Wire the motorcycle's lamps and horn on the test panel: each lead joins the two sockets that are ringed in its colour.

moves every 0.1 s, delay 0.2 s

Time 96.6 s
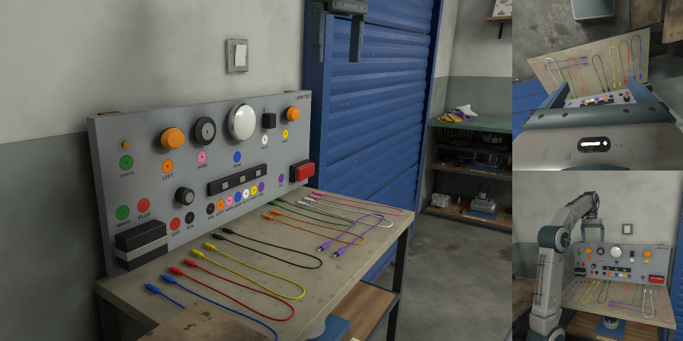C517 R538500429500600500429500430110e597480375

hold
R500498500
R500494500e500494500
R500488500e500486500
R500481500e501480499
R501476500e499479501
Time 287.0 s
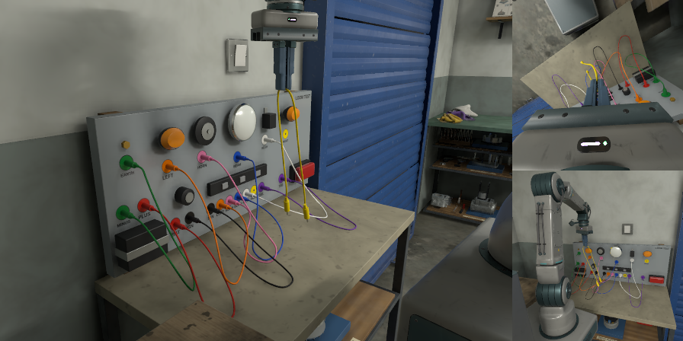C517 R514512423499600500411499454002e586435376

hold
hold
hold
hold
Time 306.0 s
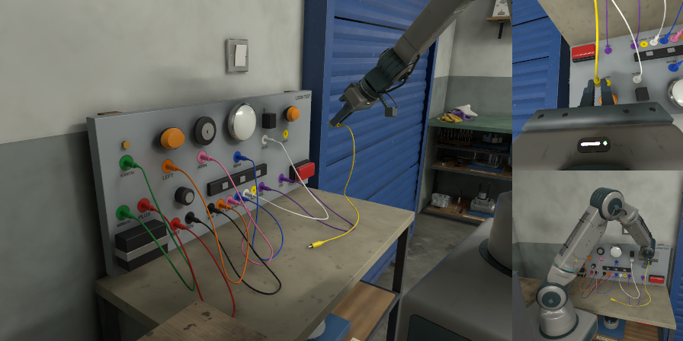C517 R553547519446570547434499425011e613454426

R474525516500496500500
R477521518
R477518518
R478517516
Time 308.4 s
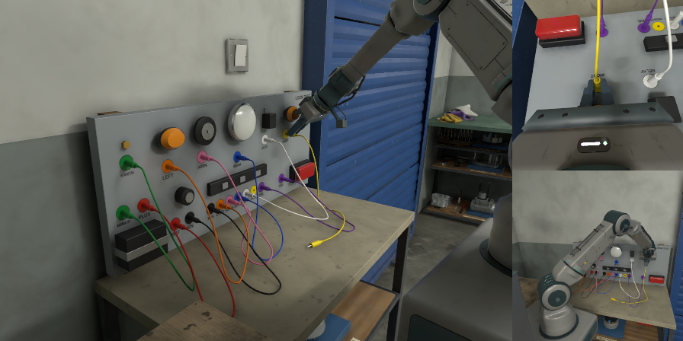C517 R527554537444570543439500420011e591470441

R495500504
R492500506
R491500507
R490500508
R490500508
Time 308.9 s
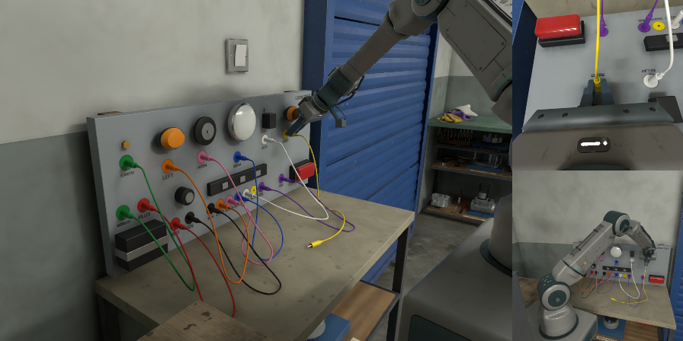C517 R527554537444571542440500420011e590471442

hold
R493500505
hold
hold
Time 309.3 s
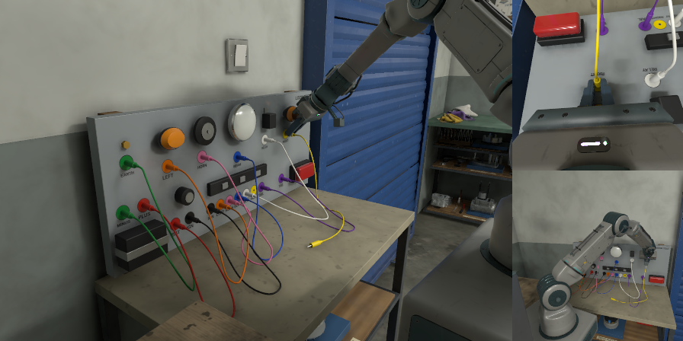C517 R526554538444571542440500420011e589472442

R498500502
R501500499
R501500498
hold
hold
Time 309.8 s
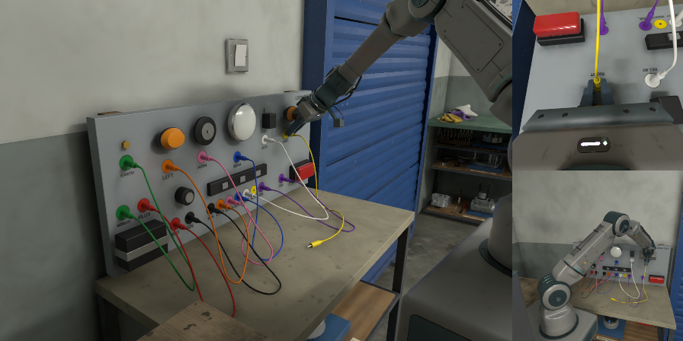C517 R526554538444570543439501421011e590471442

R500500498500500500512
R501500498
hold
hold
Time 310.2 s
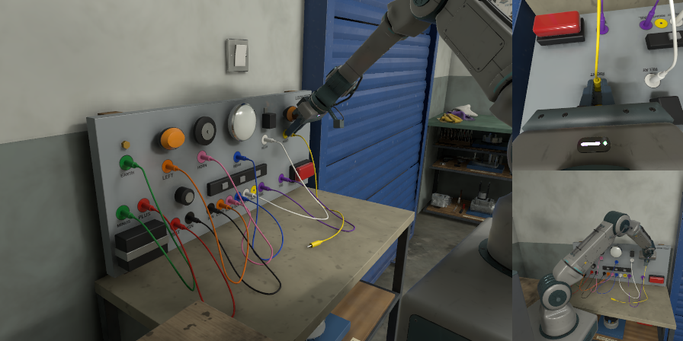C517 R526554537444570544439501421023e591471442

R502498499
R508492494
R515485487500499500500
R525482479500496500500e520479484
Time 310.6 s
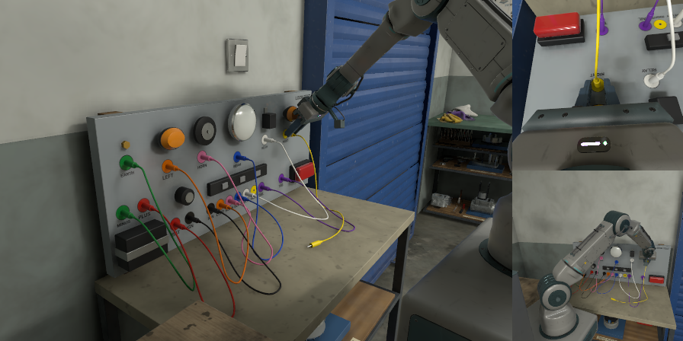C517 R527554537444570544439501421023e592470441

R530486472500491500500e528480484
R526501463499483500500e533489491
R516518456499477500500e533499500
R507530452499474500500e529507506
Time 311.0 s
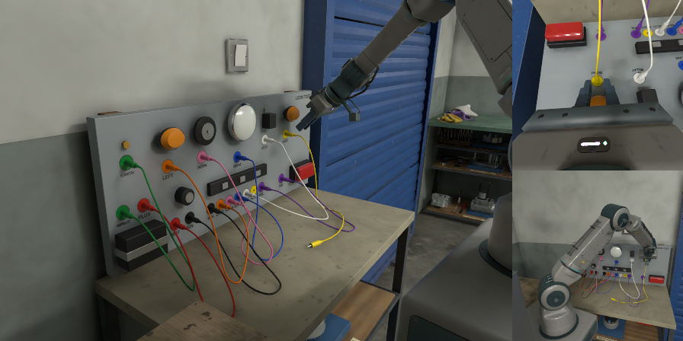C517 R537548528440570539446501416023e603462435

R503533451500474501500e523511508
R502533451500474501500e518513509
R502533452500474500500
R501533452499474500500
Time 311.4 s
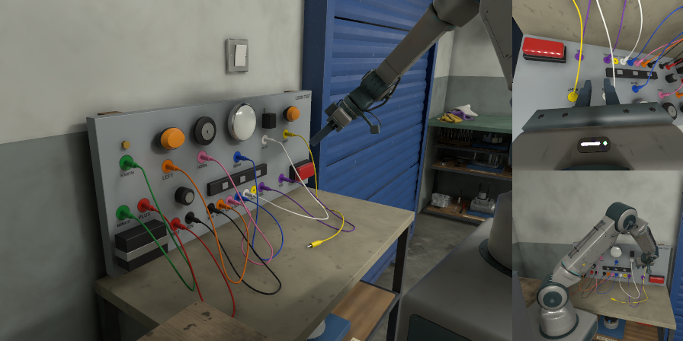C517 R541560508430570515479501402023e613465438

R502534451499475500500
R502533452500475500500
R503533452500475500500
R503534454500475499500
